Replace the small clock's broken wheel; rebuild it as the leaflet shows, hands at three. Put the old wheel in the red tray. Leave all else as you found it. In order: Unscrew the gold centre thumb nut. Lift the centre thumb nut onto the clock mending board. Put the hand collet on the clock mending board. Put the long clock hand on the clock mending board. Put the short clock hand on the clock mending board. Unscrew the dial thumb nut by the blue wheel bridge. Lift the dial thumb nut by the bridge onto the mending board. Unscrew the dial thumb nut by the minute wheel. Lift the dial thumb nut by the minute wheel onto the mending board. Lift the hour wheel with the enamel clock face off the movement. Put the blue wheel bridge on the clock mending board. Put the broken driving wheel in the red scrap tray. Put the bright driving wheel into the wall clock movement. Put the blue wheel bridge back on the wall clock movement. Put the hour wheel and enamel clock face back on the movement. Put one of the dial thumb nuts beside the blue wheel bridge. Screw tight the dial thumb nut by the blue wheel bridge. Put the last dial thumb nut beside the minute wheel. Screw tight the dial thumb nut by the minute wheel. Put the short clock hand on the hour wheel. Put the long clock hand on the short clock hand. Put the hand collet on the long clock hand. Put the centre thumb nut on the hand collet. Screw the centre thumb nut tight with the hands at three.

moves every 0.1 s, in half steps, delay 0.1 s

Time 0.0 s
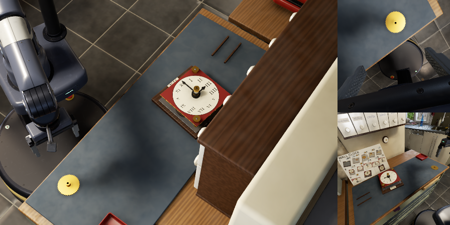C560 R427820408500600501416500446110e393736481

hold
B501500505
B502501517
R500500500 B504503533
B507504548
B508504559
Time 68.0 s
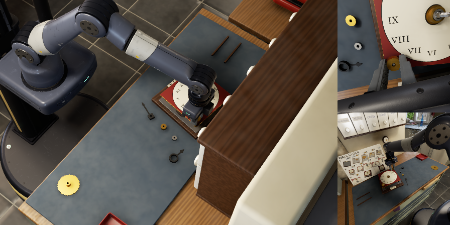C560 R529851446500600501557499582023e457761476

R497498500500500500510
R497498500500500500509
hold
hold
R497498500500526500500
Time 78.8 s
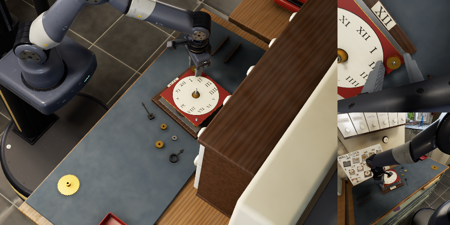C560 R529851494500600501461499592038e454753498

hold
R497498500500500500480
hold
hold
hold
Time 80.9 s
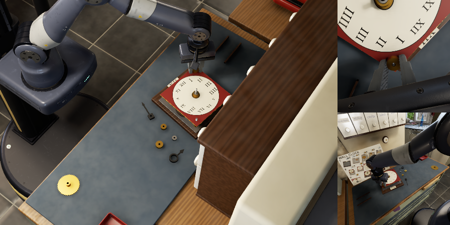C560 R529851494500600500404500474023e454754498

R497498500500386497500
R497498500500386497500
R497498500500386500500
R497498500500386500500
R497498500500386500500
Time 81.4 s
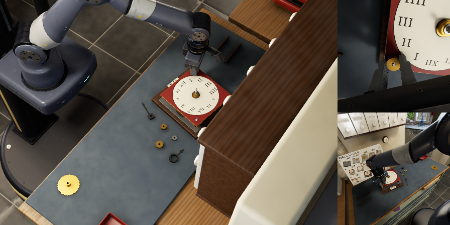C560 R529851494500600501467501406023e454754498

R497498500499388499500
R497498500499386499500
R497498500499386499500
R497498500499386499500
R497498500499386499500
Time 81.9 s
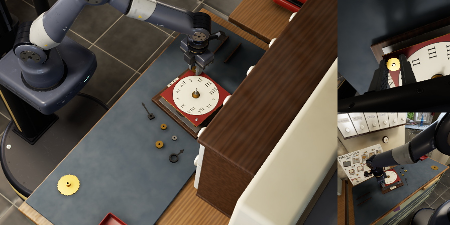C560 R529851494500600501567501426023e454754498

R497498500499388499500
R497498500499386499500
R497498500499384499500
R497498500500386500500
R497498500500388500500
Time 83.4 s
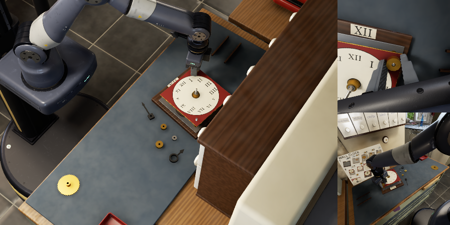C560 R529851494500600501527499596031e454754498

R499498499500508500500
R499498499500548500500
R499498499500590500500
R497498500500608500500
R497498500500614500500
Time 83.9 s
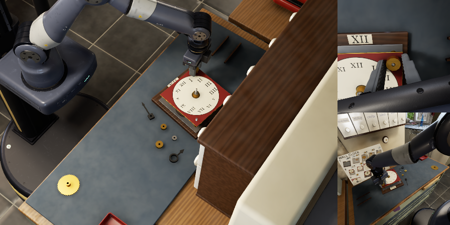C560 R529851494500600501558500582032e454754498

R496498499500614500500
R497498497500612500500
R499498499500612500500
R499500499500614500500
R497500500501614499500
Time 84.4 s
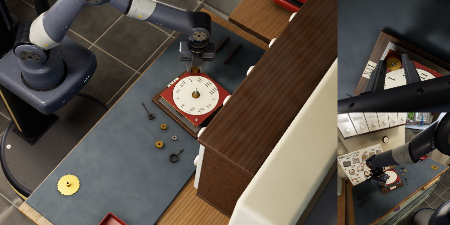C560 R529851494500600500599500488032e454754498

R497498500503614500500
R499498499501612501500
R499498499500614500500
R497498500500614500500
R496498499501612501500
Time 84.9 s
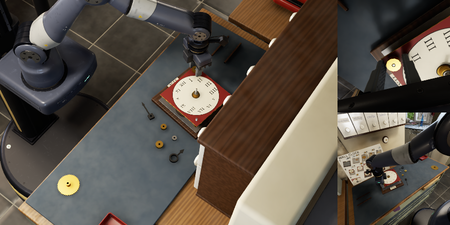C560 R529851494500600500537500407032e454754498

R499498499501612501500
R499498499500614500500
R497498500500614500500
R497498500500612500500
R497498500500612500500
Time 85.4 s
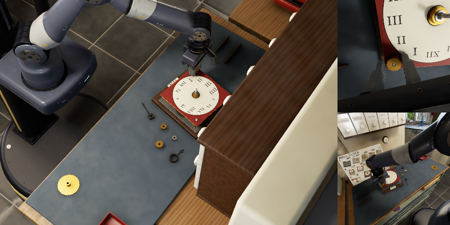C560 R529851494500600500436500423032e454754498

R499498499501612499500
R497498497501614499500
R497498497500606500486
R497498500500564500500
R497500500500524500500
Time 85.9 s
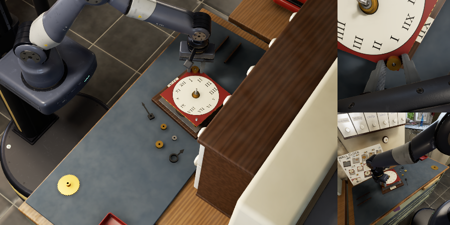C560 R529851494500600500401500516031e454754498

hold
R499498499500492500500
R499498499500452500493
R499498499500410500504
R499498499500390500500
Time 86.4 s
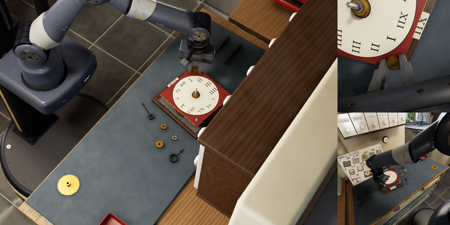C560 R529851494500600500401500512023e454754498

R499498499500386500500
R499498499500386500500
R499498499499386499500
R499498499500390497500
R499498499500386500500
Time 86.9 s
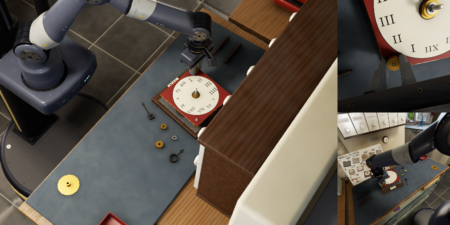C560 R529851494500600501433500426023e454754498

R499498499500386500500
R499498499499388499500
R499498499500386497500
R500498500500384497500
R499498501499386499500
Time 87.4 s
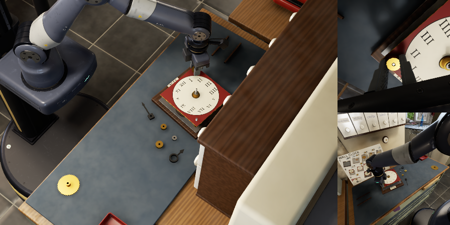C560 R529851494500600501542501409023e454754498

R497498500499390499500
R497498500499388499500
R497498500499386499500
R497498500499386499500
R497498500501386499500
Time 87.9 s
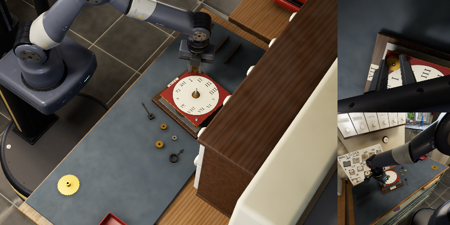C560 R529851494500600500600500493023e454754498

R497498500501388499500
R497498500499386499500
R497498500499386499500
R497498500500394500500
R497498500500434500500
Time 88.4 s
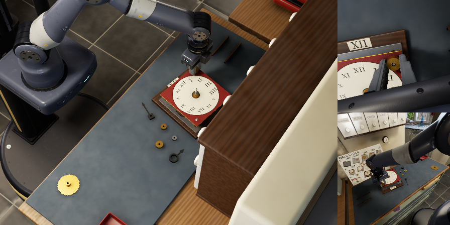C560 R529851494500600500554500584023e454754498

R497498500500476500500
hold
hold
R497498500500500500510
R497498500500500500509
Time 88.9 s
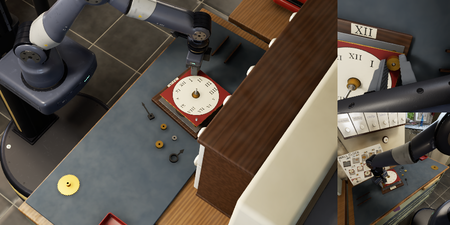C560 R529851494500600500526500597023e454754498

hold
hold
R499498499501508499500
R499498499501548499500
R497498497500590500500
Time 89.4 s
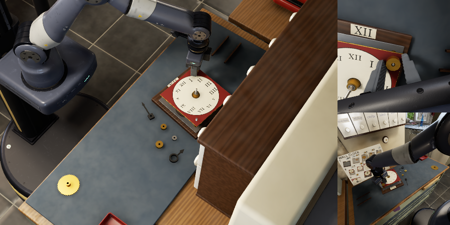C560 R529851495500600501528499596032e454754498

R497500500500610500500
R497500500501614501500
R497498500501612501500
R497498497500614500500
R499498499500612500500
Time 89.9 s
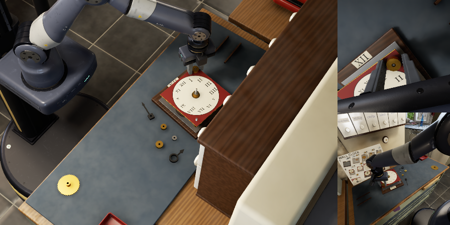C560 R529851495500600501591500540032e454754498

R499498499500612500500
R499498499501612501500
R497498500501614501500
R497498500500614500500
R497498500500612500500
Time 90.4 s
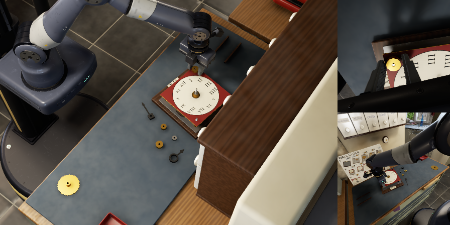C560 R529851494500600501572501431032e454754498

R497498497500612500500
R497498497500612500500
R497498500501612499500
R497498500501612499500
R499498499501614501500
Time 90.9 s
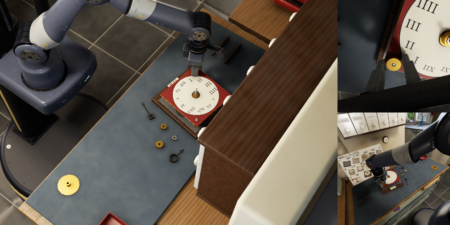C560 R529851494500600500485500401032e454754498

R499498499501614501500
R497500500500612500500
R496498499500614500500
R497498500501614499500
R499498499501606499486
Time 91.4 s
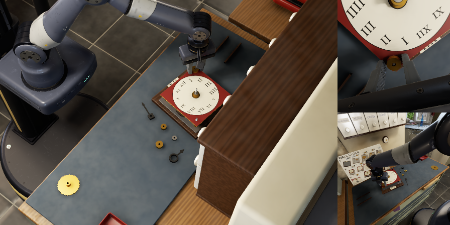C560 R529851494500600500406500466032e454754498

R499498499500566500500
R499498499500524500500
hold
R499498499500492500500
R499498499500452500493
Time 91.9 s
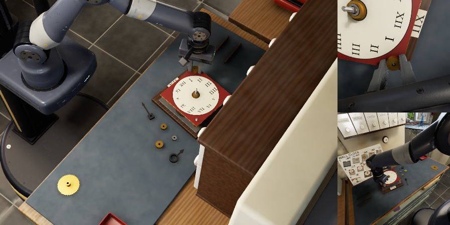C560 R529851494500600501404500527023e454754498

R499498499500410500504
R499498499500390500500
R499498499499386499500
R499498499499388499500
R499498499500386500500
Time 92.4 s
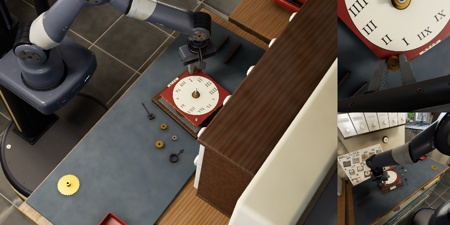C560 R529851494500600501408500461023e454754498

R499498499500384500500
R499498499501386499500
R499498499501388499500
R499498499499386499500
R499498499499388499500
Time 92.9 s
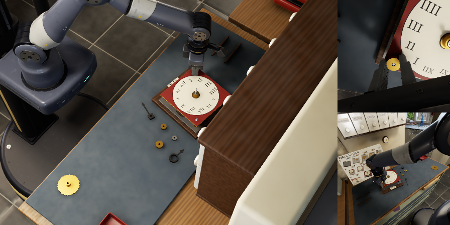C560 R529851494500600501490501400023e454754498

R499498499500388497500
R499498499500386497500
R499498499499388499500
R499498499499388499500
R499498499499386499500
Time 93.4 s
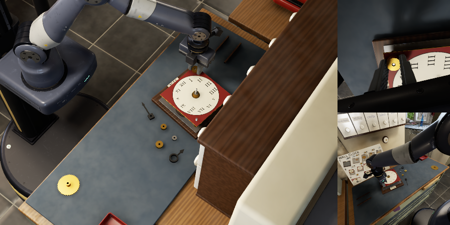C560 R529851494500600501588501452023e454754498

R499498499499388499500
R499498499499386499500
R499498499500388497500
R499498499500386497500
R499498499500388497500
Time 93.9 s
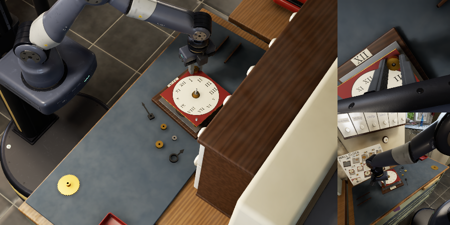C560 R529851494499600501583500555023e454754498

R499498499500396497500
R499498499499436499500
R497498500500476500500
hold
hold
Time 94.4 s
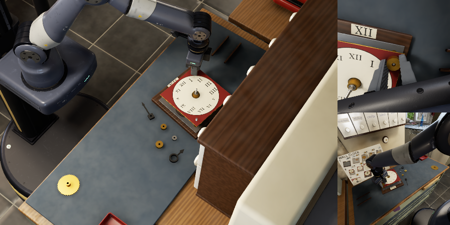C560 R529851494500600501527500596023e454754498

hold
hold
R499498499500500500510
R499498499500500500509
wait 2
R497498500501526499500
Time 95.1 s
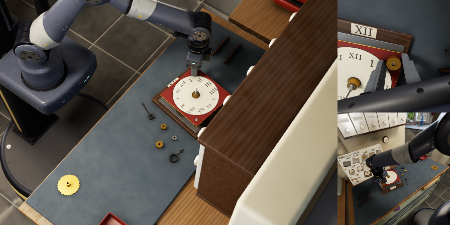C560 R529851494500600500527500596032e454754498

R497498500501570499500
R496498499500602500500
R499500499500612500500
R499498499500612500500
R497498500501612501500
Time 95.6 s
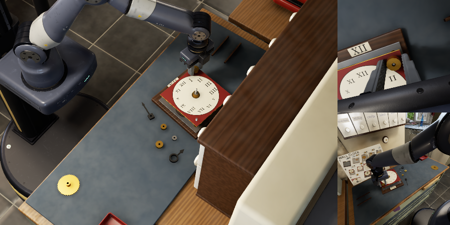C560 R529851494500600500581500559032e454753498

R497498500501612501500
R499498499500612500500
R497498497500614500500
R496498499500614500500
R497498500500614500500
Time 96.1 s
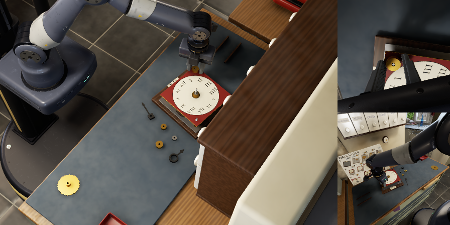C560 R529851494500600500591500458032e454754498

R497498500501614501500
R499500499503614500500
R499500499500614500500
R497498500500612500500
R497498500500612500500
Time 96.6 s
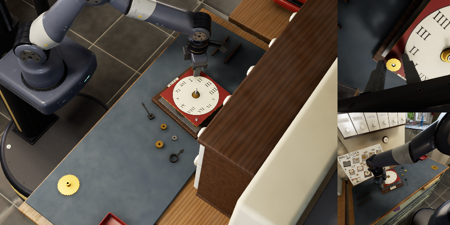C560 R529851494500600500506500400032e454754498

R497498497500612500500
R499498499501614499500
R497498500501614499500
R497498500501610501500
R497498500501612501500
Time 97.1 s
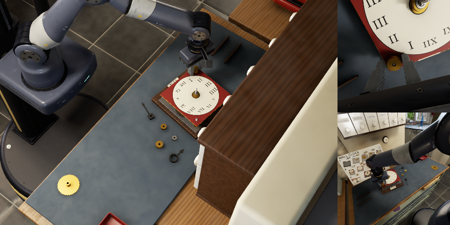C560 R529851494500600500415500448032e454753498

R497498497500614500500
R497498497500588500486
R497498500500540500500
hold
hold
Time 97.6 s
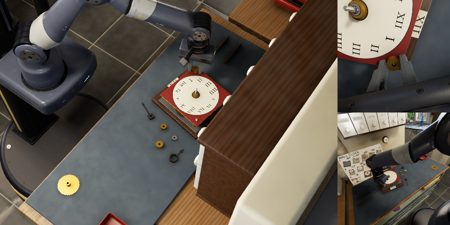C560 R529851494499600500404499526023e454754498

R497498500501472499500
R499498499501426499493
R497498500499396499504
R497498500499386499500
R497498500500382500500
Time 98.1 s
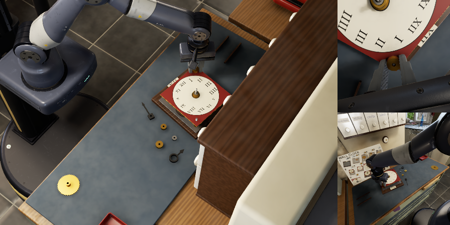C560 R529851494500600500402500480023e454754498

R497498500500382500500
R497498500500384500500
R497498500500382500500
R497498500500384500500
R497498500499384499500
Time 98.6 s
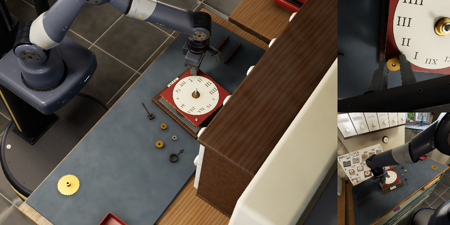C560 R529851494500600501475500403023e454754498

R497498500500384497500
R497498500500384500500
R499498499500382500500
R499498499499384499500
R499498499499384499500
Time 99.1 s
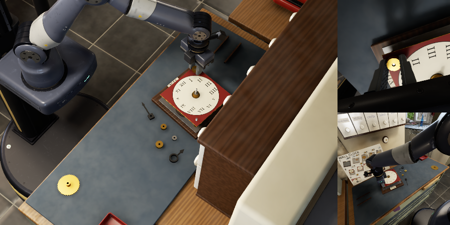C560 R529851494500600501575501434023e454754498

R499498499500384500500
R499498499500382497500
R499496499500384497500
R499496499499410499500
R499496499500456500500
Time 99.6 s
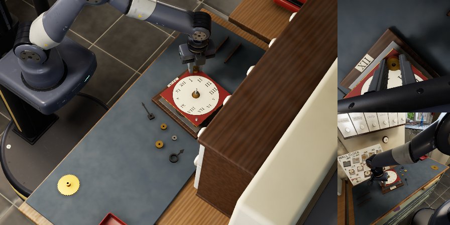C560 R529851494500600501596500526023e454754498

R497496500500488500500
hold
hold
hold
R499478499
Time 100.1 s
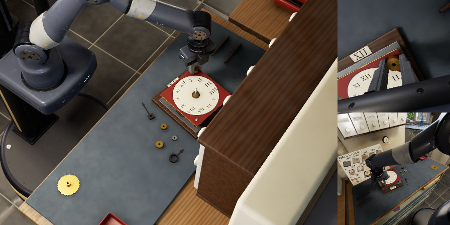C560 R529850494500600500584500555023e454753498

R494460495501504499500
R472460480501518499500
R447472466500534500500
R430484452500542500500
R421494444499544501500
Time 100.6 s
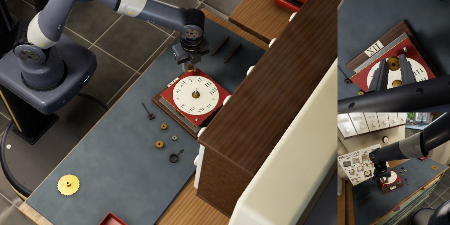C560 R524843490500600501591499542023e447748497

R417498443500544503500
R417498443501544501500
R415498442500544500500
R417500440499542501500
R420506443499542501500
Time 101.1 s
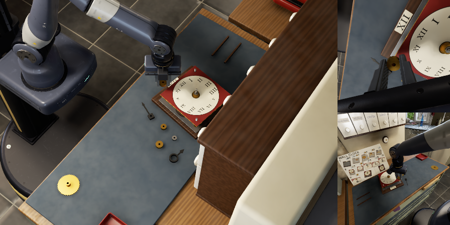C560 R499843473500600501600500497023e431740492

R421516444499542501500
R425532448500544500500
R431550451500544500500
R449566464499542501500
R466576477499542501500
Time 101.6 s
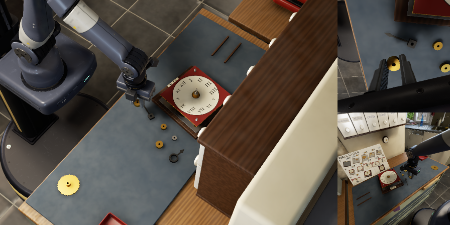C560 R480852459500600501590500457023e423738488

R483566489500534500500
R493544496500524500500
R499524499500512500500
R500510500500504500515
hold
